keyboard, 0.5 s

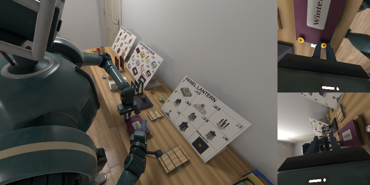R 68 544 378, 24 19 95, 12 97 -22, 36. L -28 663 515, -1 100 1, -88 -1 -48, 17. Base. Camera 714, 4 66 75, 100 -7 0

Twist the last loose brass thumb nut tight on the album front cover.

L> k1 e60 x8
